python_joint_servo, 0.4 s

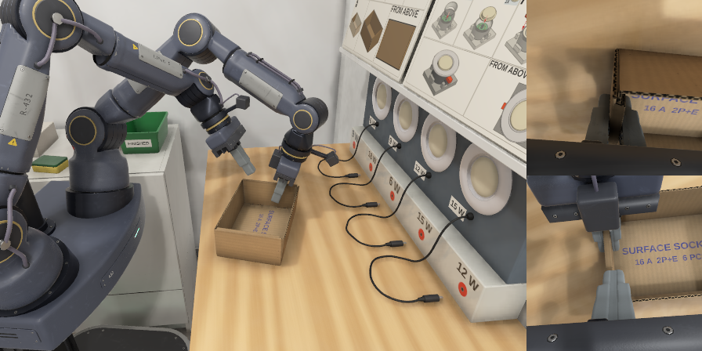R joints -70 53 -21 87 -33 48 84, 445 153 106, 54 -10 -84, -17 -99 0, 0. L joints -4 51 9 72 -25 81 15, 512 149 35, -30 5 -95, -15 -99 0, 9. Torso joints 479. Base. Camera 538 -608 517, -7 87 -49, 100 7 -1
right.servo_j([-1.221, 0.932, -0.371, 1.519, -0.582, 0.838, 1.475])
right.gripper.move(0.000)
left.servo_j([-0.071, 0.897, 0.161, 1.255, -0.443, 1.422, 0.265])
left.gripper.move(0.009)
torso.move(0.479)
base.move(0.000, 0.000, 0.000)

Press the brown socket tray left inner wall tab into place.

right.servo_j([-1.243, 0.983, -0.407, 1.556, -0.618, 0.757, 1.546])
left.servo_j([-0.076, 0.902, 0.158, 1.249, -0.446, 1.428, 0.269])
left.gripper.move(0.005)
